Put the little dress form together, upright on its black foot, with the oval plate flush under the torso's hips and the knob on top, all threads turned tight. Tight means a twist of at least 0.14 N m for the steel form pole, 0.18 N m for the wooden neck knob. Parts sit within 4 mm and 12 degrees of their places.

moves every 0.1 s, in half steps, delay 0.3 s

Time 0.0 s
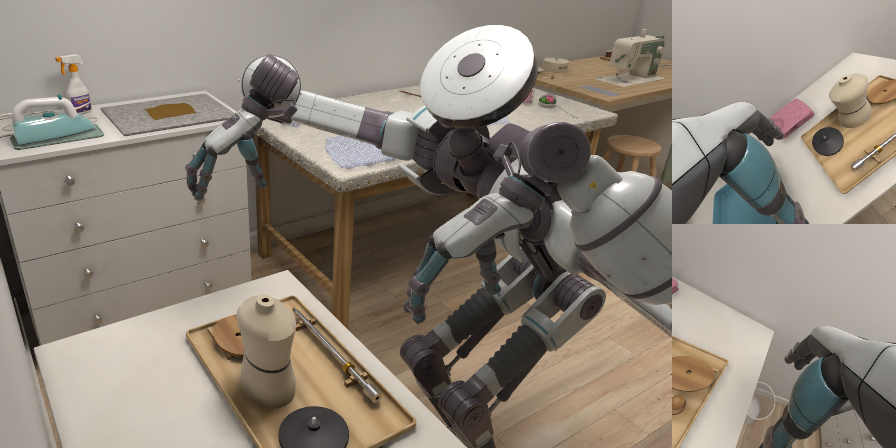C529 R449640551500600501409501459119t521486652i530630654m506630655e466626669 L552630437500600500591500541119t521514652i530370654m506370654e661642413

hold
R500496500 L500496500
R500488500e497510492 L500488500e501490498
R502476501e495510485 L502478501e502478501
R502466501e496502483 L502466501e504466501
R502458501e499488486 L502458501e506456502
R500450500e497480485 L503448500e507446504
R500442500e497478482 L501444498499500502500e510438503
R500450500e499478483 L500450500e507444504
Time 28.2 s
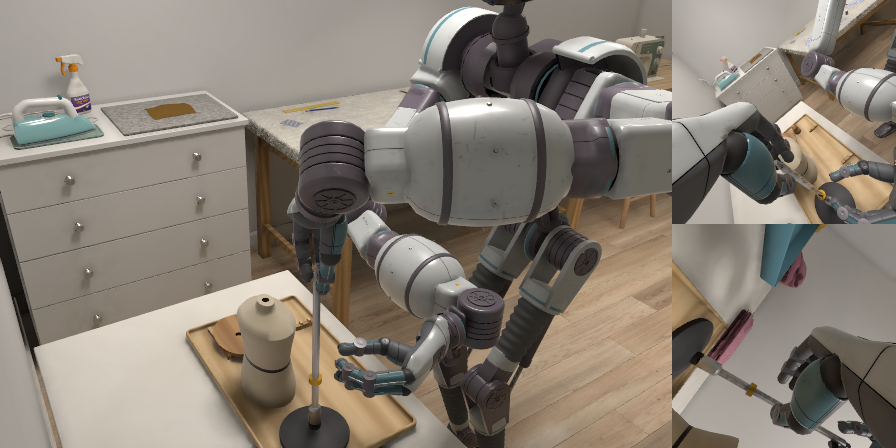C529 R513664438400499509491500400032t521532653i530584655m506584654e519657560 L500622440502600499540499408017t521461654i534423655m509423655e615559412

L500500506502426504500e555508500
L502498504500434503500e544518498
L500500503502436501500
L499498502500436500500
L497502503500438500500e508506499
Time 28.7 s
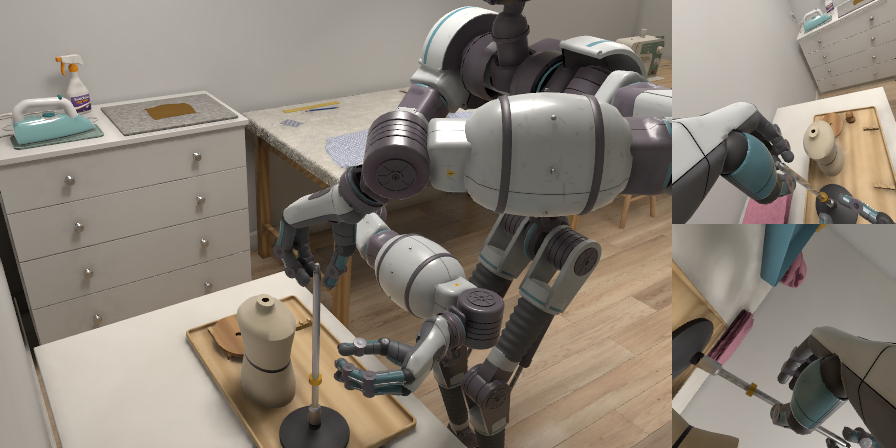C529 R513664438400499509491500400032t521532653i530584655m506584654e519657560 L499621441500600500591500459017t521461654i534423655m509423655e634559412

L499500504499438502500
L499502502500438500500
L499496502498434499500e477494499
L499502502498422499500e457512495
L497504503497412497500
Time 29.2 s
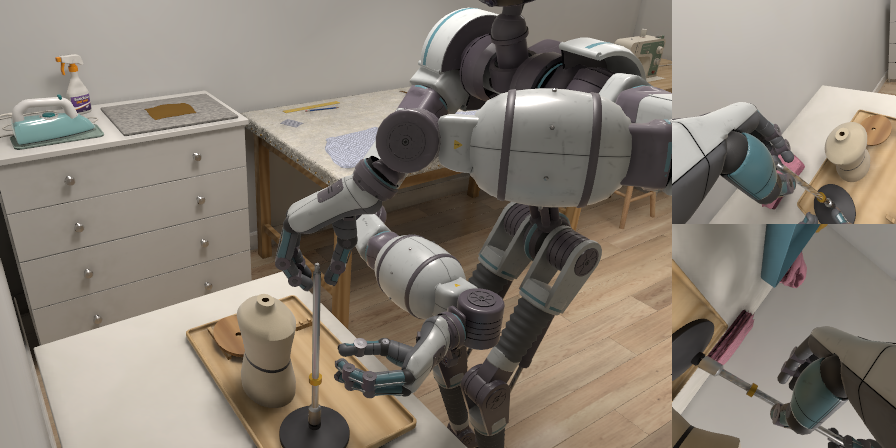C529 R513664438400499509491500400032t521532653i530584655m506584654e519658560 L499622441500600501599500512017t521461654i534423655m509423655e638561411

L496504502500404497500
L496500502498396496500
L496500502498390496500e377460521
L496500502498384496500e368448531
L496500502498380496500e368452537
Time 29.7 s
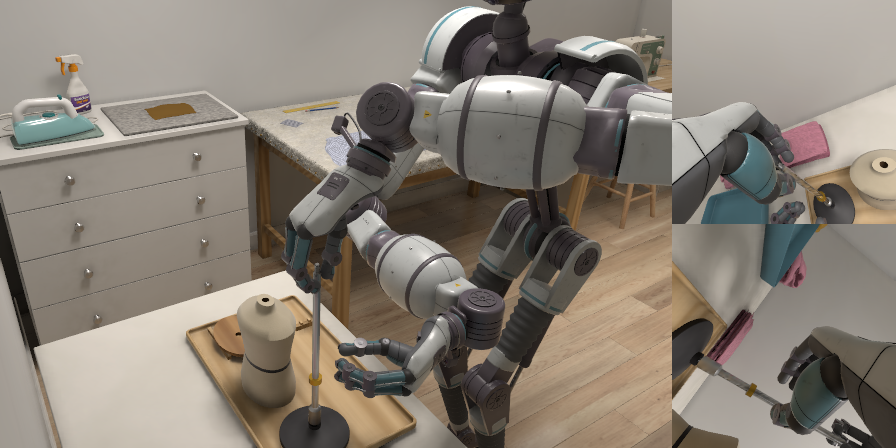C529 R513664438400499509491500400032t521532653i530584655m506584654e519657560 L499621441499600502566499575017t521461654i534423655m509423655e626561411

Re498498499 L497498500500378494500e372444548
L497500500500376494500t500497500i500503500m500503500e384434556
L498498499500374494500t500494500i500505500m500505500e396424563
L498496499500388494500i500506500m500505500e418440556
L498492499500432494500t500494500i500506500m500505500
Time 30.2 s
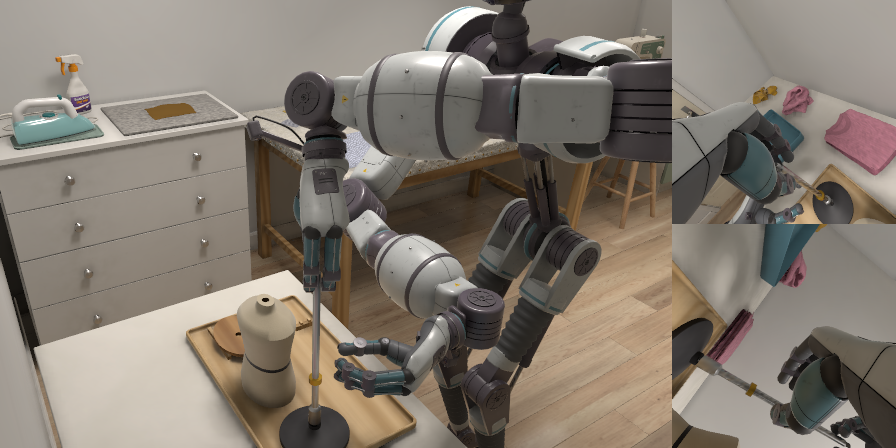C529 R512664438400499509491500400032t521532653i530584655m506584654e519657560 L498622441498600501470498595017t521461654i534423655m509423655e597550418

L500500500501474496500t500495500i500506500m500501500
Lt500495500i500506500
Lt500498499i500501499m500503499
Lt501494498i499501499m499506498
L502502501500534500500i499500499e517490496
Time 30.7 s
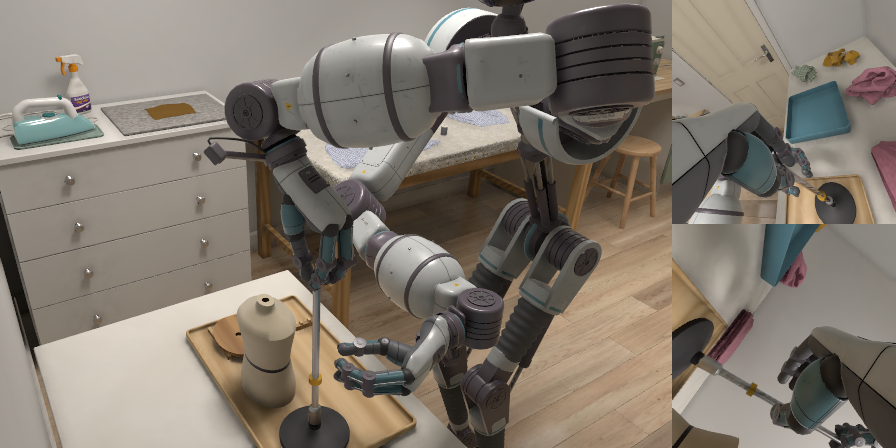C529 R512664438400499509491500400032t521532653i530584655m506584654e519658560 L498621440500600500420500559004t521454654i534432655m509427655e582539428

L502500501500582500500i500501500
L503498503499616502500t500494498e575488474
L506502502499626502500t499493498i500502500m500505498e595500466
L504500501500626503500t498492497i499502499e617512459
L504500498500626503500t497492497i499503499m500505498e634528454
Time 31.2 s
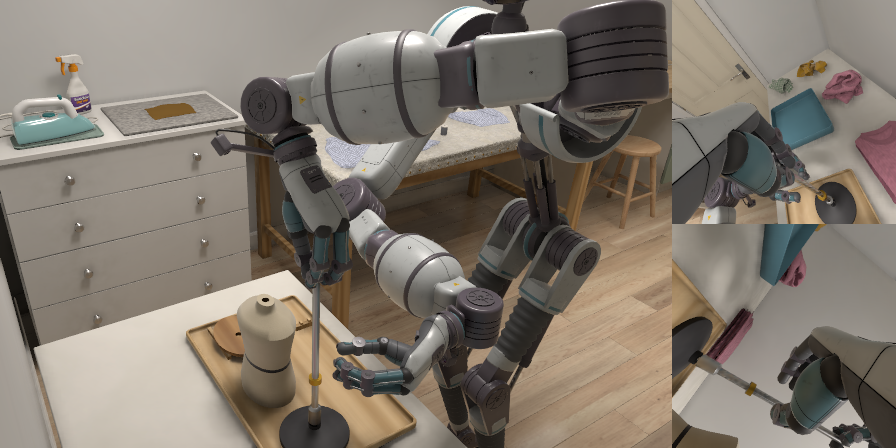C529 R512664438400499509491500400032t521532653i530584655m506584654e519656560 L498621441501600500445500584000t523452653i533434654m509430655e585538427

L504502498502622504500t497491497
L506500500502616504500t496489497i499503499m500505498e636556461
L504500498502608504500t496489496
L503500497502598504500e602556480
L502502494502592504500i499504498m500506497
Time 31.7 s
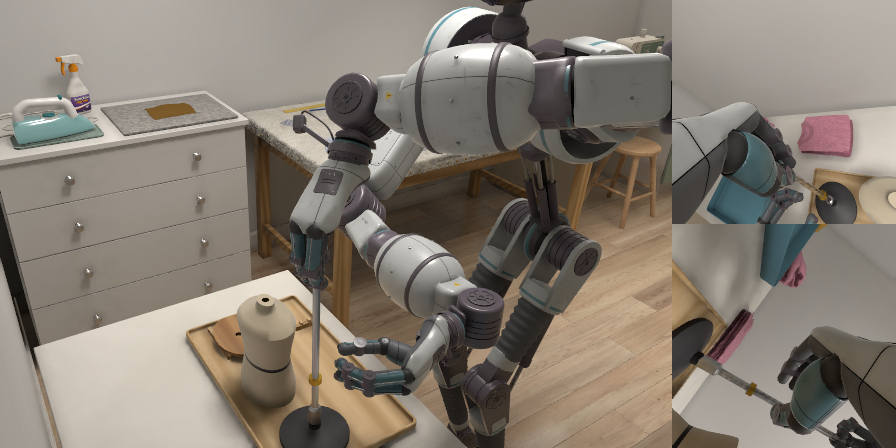C529 R512664438400499509491500400032t521532653i530584655m506584654e519657560 L499621441502600500547499588000t524451653i533434654m509431655e612542417

L502500494502584504500t495490496e562540492
L500500494502578504500e546542492
L500500494503574503500
L501500493503572503500e515548492
L501500493503570503500
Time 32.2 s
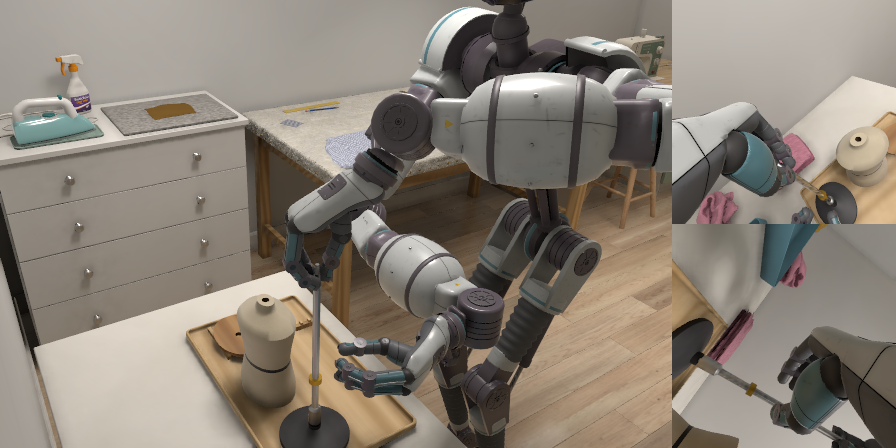C529 R513664438400499509491500400032t521532653i530584655m506584654e519657560 L500621441501600498596499526000t524451653i533434654m509430655e634554413

L500500494502570501500t494490497m500505498
L498498493503572500500
L497500495503576500500
L497500495503580500500
L498500496500584500500
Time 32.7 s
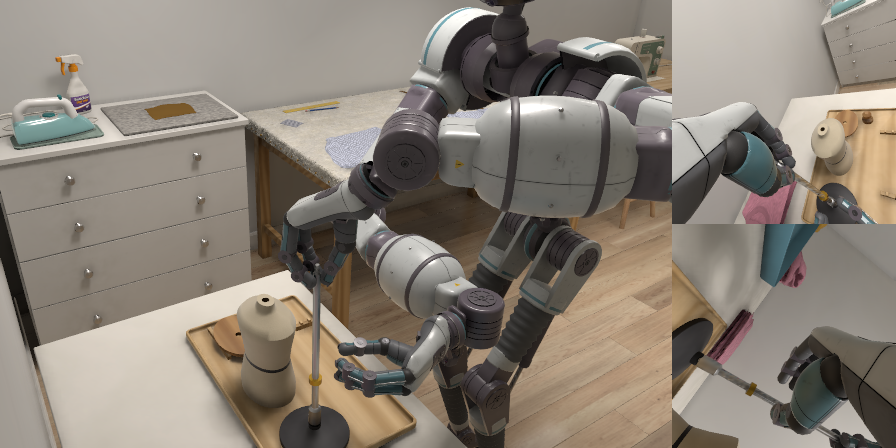C529 R513664438400499509491500400032t521532653i530584655m506584654e519657560 L500621441500600498594500465000t524451653i533434654m509430655e637563411

L498500496501592498500e414502502
L497500497501604498500
L494500498500614497500e374494515
L493500499498622499500e367492523
L494500500498624499500t494492496i500504499e368480531
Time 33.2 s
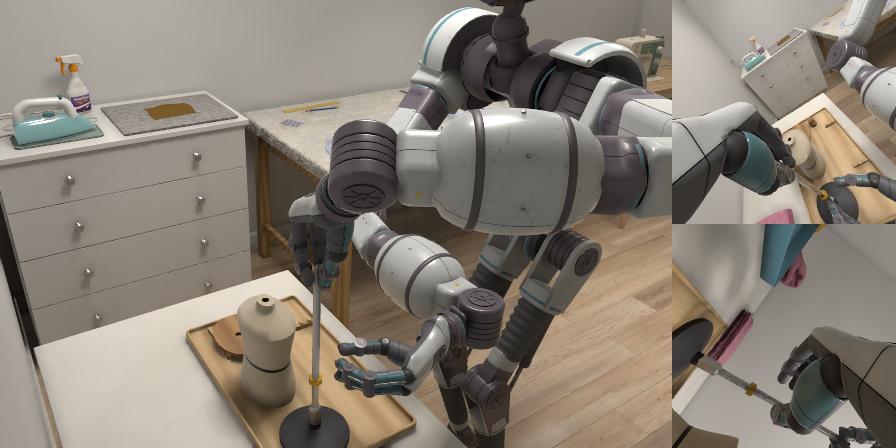C529 R513664438400499509491500400032t521532653i530584655m506584654e519657560 L500621440499600499545500411000t523450653i533434654m509429655e624566411

L496500502498624496500e375476538
L496498502497620497500
L496500505497618497500e409484535
L497500503497606497500t497494498i499501500m500505498e432466534
L499498502497568497500t499498500i500499500m500501500
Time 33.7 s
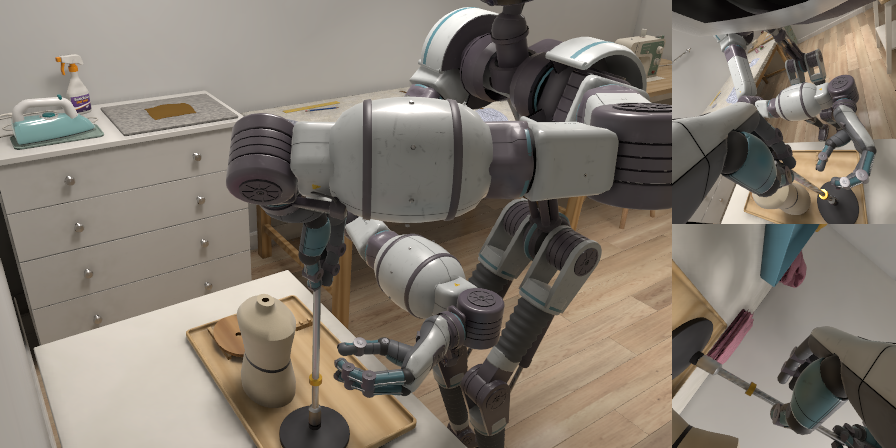C529 R512664438400499509491500400032t521532653i530584655m506584654e519657560 L499622439498600501445499416000t522451653i534435654m509429655e595563416

Lt501500500m500499500
Lt501500500i500499500
L501500498498500499500t500501500i500499500m500499500
Li500498500m500498500
Lt499503499i500495500m500496500
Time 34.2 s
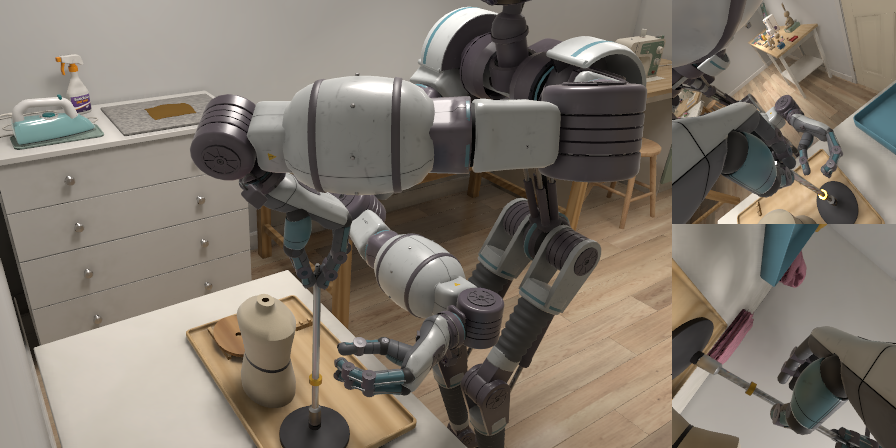C529 R512664439400499509491500400032t521532653i530584655m506584654e519657560 L498622440499600501408500462000t522452653i534435654m509429655e581558422

Lt499508499i501489500m500492499
L501500498t499509499i500489500
Lt500506501i500494501m500498500
Lt500502501m500502500
hold
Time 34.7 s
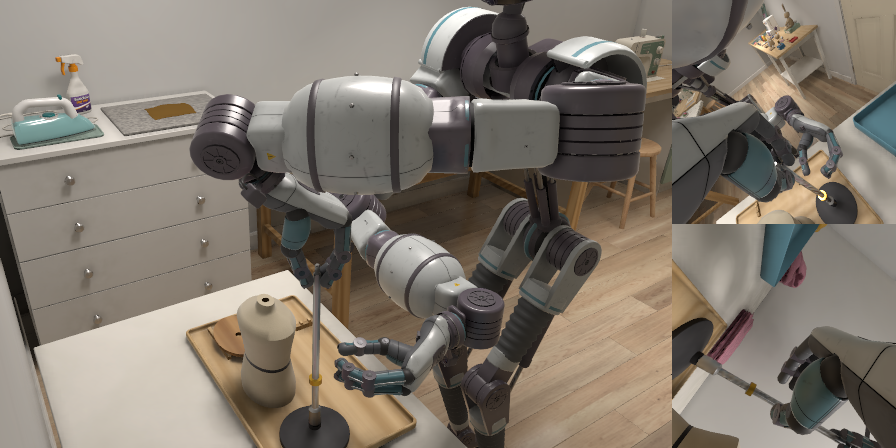C529 R513664438400499509491500400032t521532653i530584655m506584654e519657560 L498621440500600500408500462012t522457652i534427654m509423655e581558422

L499500502500490500500t500499500e500486503
L500500500500446500500e518476497
L504498498500402500500e547488482
L507498495503380500500
L507500495503378500500
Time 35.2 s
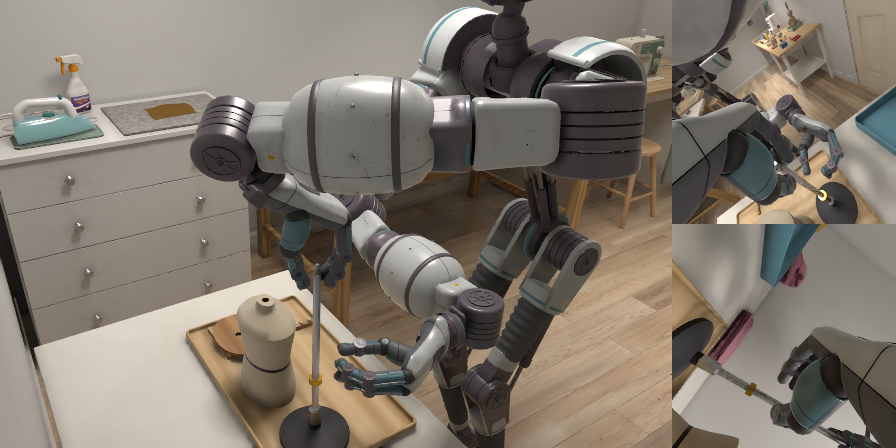C529 R512664438400499509491500400032t521532653i530584655m506584654e519657560 L498622440500600500410500457017t521461653i534423655m509423654e581557422

L505502497503376500500e614516463
L504500501502376501500
L503496503503378503500e631502473
L503496503503382503500
L503496503503394503500e613498491
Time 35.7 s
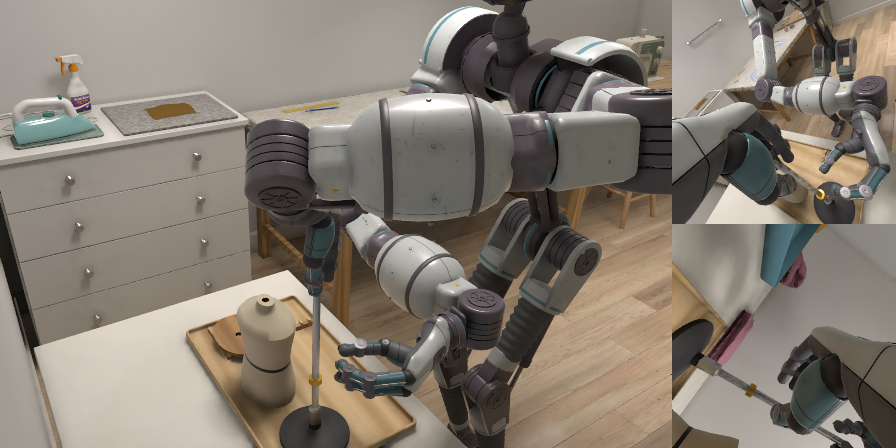C529 R513664438400499509491500400032t521532653i530584655m506584654e519657560 L499622439501600499490499401017t521461653i534423655m509423654e599558416

L502502504502406504500
L499500504502414504500
L497496503502422504500
L499498504500432503500e548522496
L500500503500436503500e535530496
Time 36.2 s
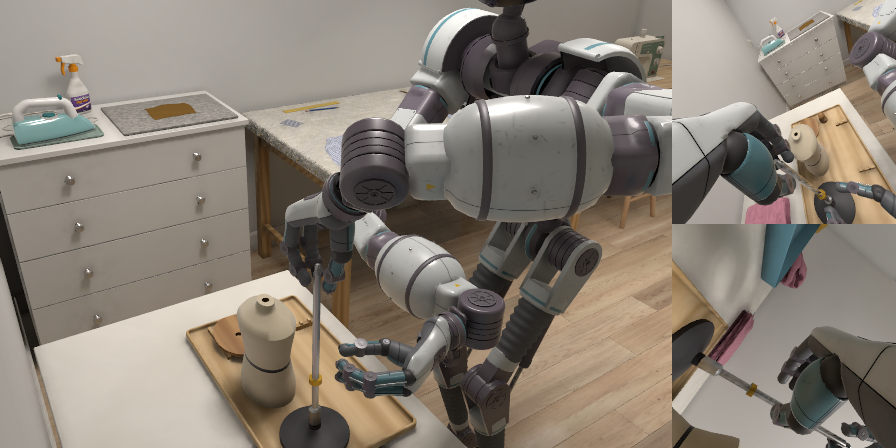C529 R513664438400499509491500400032t521532653i530584655m506584654e519658560 L500622440502600499573498432017t521461653i534423655m509423654e626558412

L502500501500436500500
L500500503500436500500
L499498504499438502500e506504500
L499500504499438502500
L499500502500438500500
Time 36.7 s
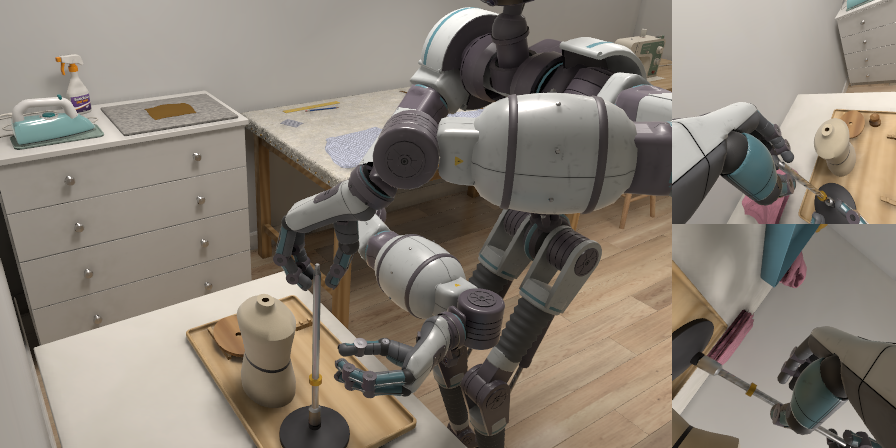C529 R513664438400499509491500400032t521532653i530584655m506584654e519657560 L500622440501600500599499485017t521461653i534423655m509423654e637561412

L499500502498428499500e466506497
L499502502498416499500
L496502502498408499500
L494498500497400497500
L495498503498394496500
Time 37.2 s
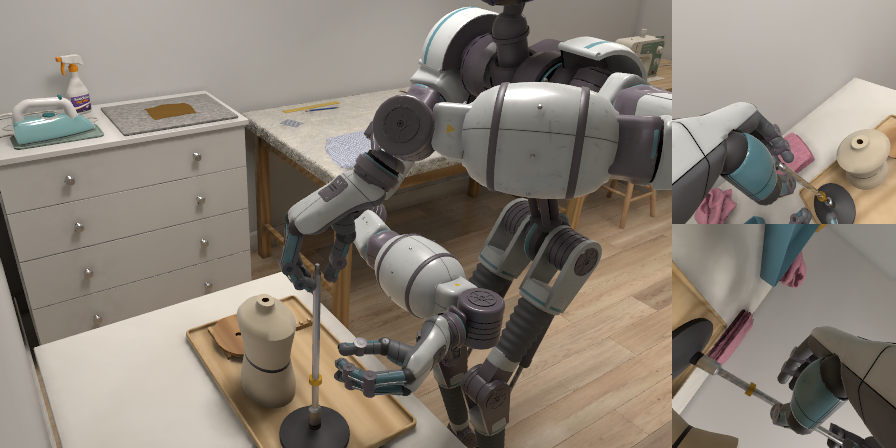C529 R513664438400499509491500400032t521532653i530584655m506584654e519657560 L500621441500600501591500542017t521461653i534423655m509423654e635561411

L495500503498386496500e373460522
L496500499498378496500
Re498498499 L496500499497374495500e364454541
L497500500500374494500i500501500m500501500e375430556
L497496500500374494500t500496500i500505500m500504500e389414565
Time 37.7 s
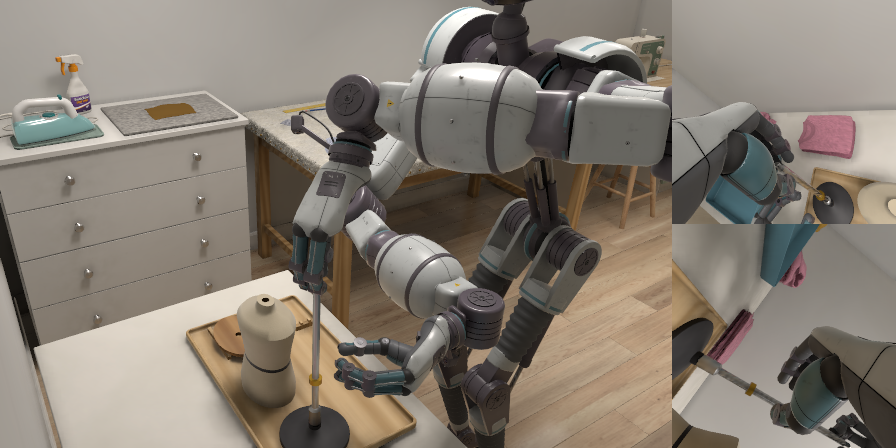C529 R513664438400499509491500400032t521532653i530584655m506584654e519657560 L499622441499600502522499597017t521461653i534423655m509423654e613555413

L498492499500376494500m500505500e408436558
L499494502498412496500t500496500i500505500m500505500e436464540
L500500500498458496500t500496500i500506500m500505500
Lt500496500i500505500m500501500
L501500498501500498500t500496500i500506500m500499500
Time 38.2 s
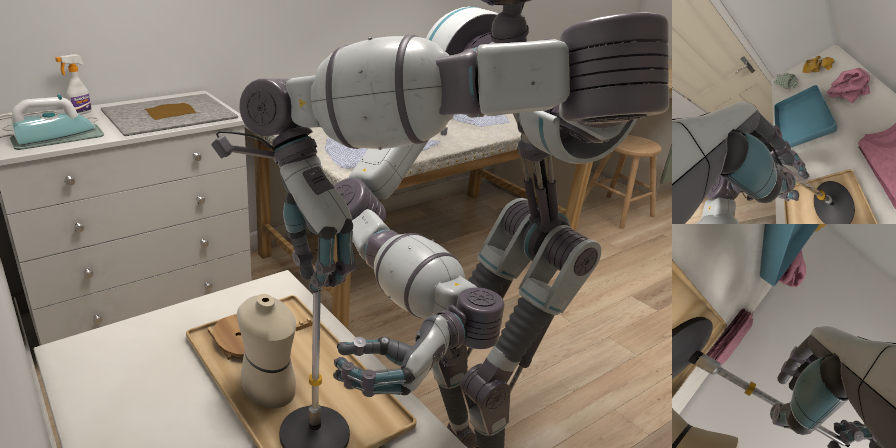C529 R512664439400499509491500400032t521532653i530584655m506584654e519657559 L498621440499600500425499566010t522458653i534428655m509427655e585541425

Lt500499499i500501499m500502499
L499500502500520500500t500496499i499502499m500504499
L500502500500564500500t500494498i499501499m500505498e533492489
L500500500500604500500t500495499
L503500503499622502500t500495498e587494469
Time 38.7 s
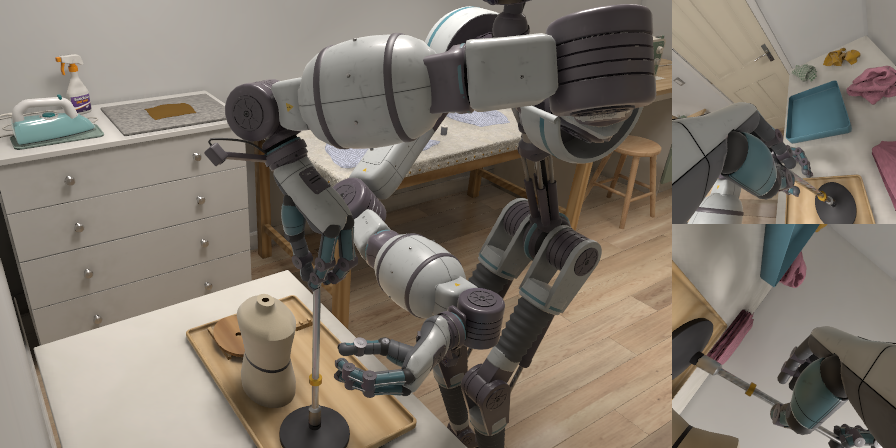C529 R513664438400499509491500400032t521532653i530584655m506584654e519657560 L498621440500600500420500560003t522455653i534434654m509429655e582539428

L502500501500626503500t499494498i500502499
L503500500500626503500t499493498m500504499e627520456
L501502498500624503500t499492497i500503498
L503500500502618504500t499491497m500505498e633550462
L503500497502612504500i499502499e627554469
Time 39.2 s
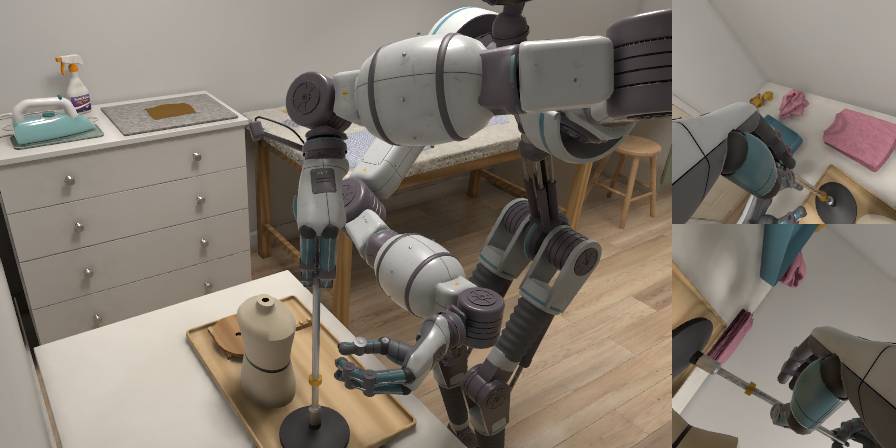C529 R513664439400499509491500400032t521532653i530584655m506584654e519657560 L498622441501600500499500600000t523453653i533435654m509430654e597538422

L503500497502602504500
L500500497503592505500t498491497
L500500497503586505500e570548489
L500500494503580503500
L498500496503574503500e533544492
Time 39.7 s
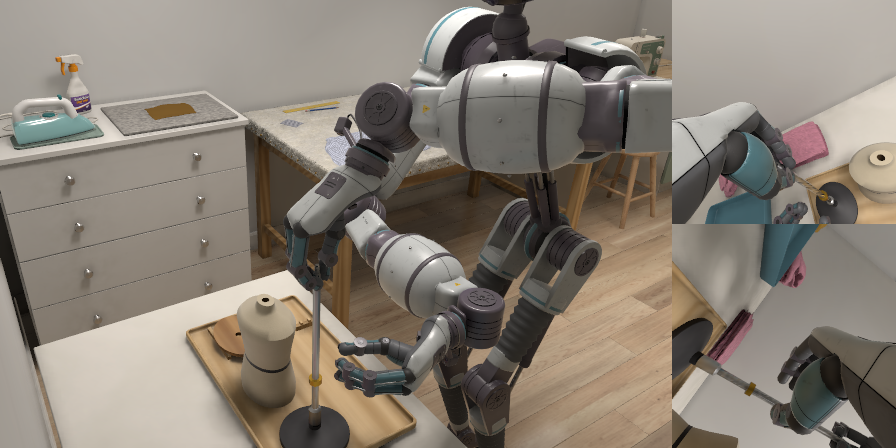C529 R513664438400499509491500400032t521532653i530584655m506584654e519657560 L499622441502600498582499557000t523453653i533436653m509431654e626549414

L498500496503572503500
L500500494503570503500e507542492
L500500494502570501500
L500500494503570500500
L498500496503572500500t497491497i500502500
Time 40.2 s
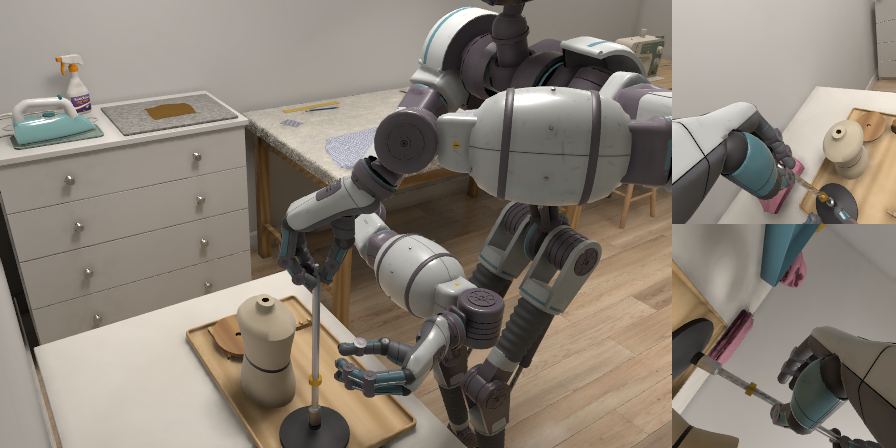C529 R513664438400499509491500400032t521532653i530584655m506584654e519657560 L499622441500600498600499493000t523453653i533436653m509431654e637560412

L498500496503578500500
L497500497503584500500
L497500497501590498500e422500502
L497500497501600498500
L496500499500608497500t496492497e385498512
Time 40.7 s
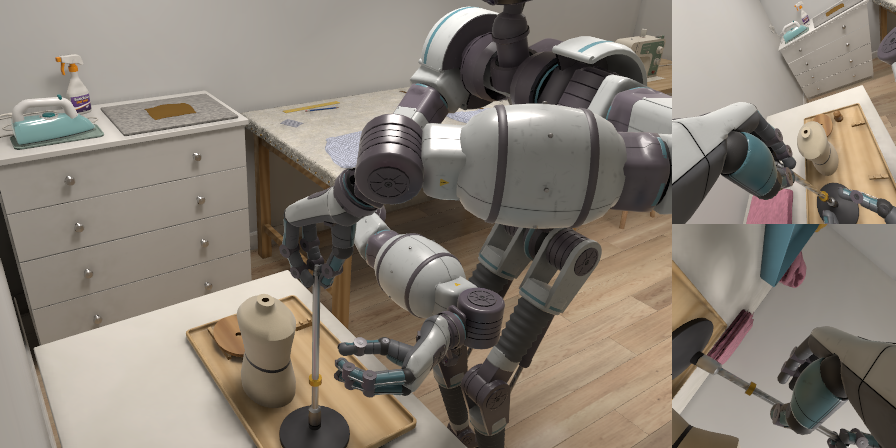C529 R513664438400499509491500400032t521532653i530584655m506584654e519657560 L500622440499600499575500434000t523452652i533435654m509430654e632565411

L496500499500618497500e372494520
L496500499500622497500
L494498500500624497500e375480535
L496500502498622496500e388476538
L497498503497620497500
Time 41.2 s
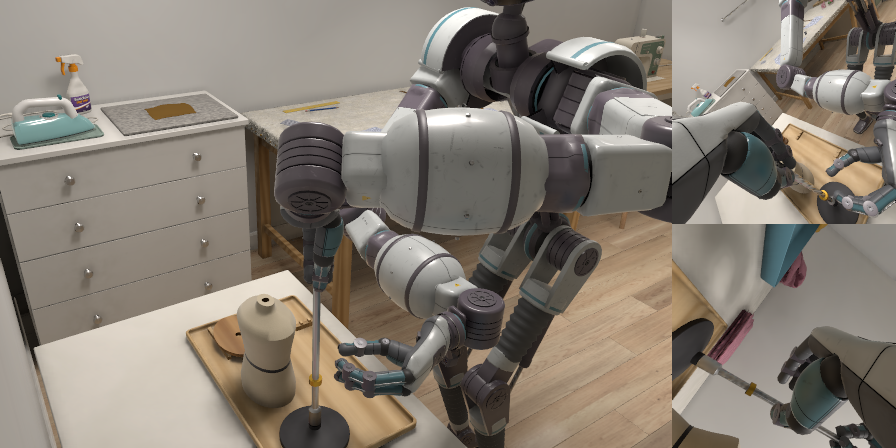C529 R513664438400499509491500400032t521532653i530584655m506584654e519657560 L499622440498600500493499400000t523452652i533435654m509430654e608565412

L497498503497616497500t496494498e422470536
L499498502497584497500t498497499i500501500m500502499e450462528
L499496502497540497500t500499500i500499500m500499500
Lt501500500
Lt500501500i500499500m500499500
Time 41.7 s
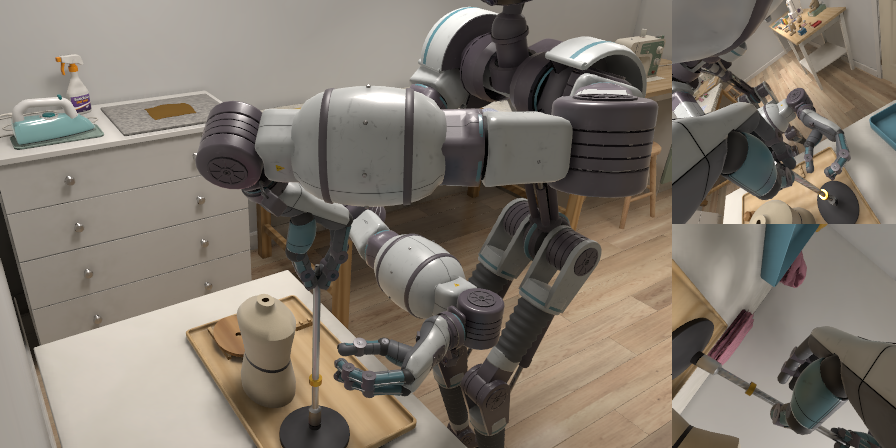C529 R512664438400499509491500400032t521532653i530584655m506584654e519657560 L498622440499600501411499454000t523452652i533436654m509430654e584561420

L501500498i500499500m500499500
Lt500502500i500497500m500498500
Lt499506500i500492500m500494500
Lt499507500i501488500m500494500
Li500491501m500496500
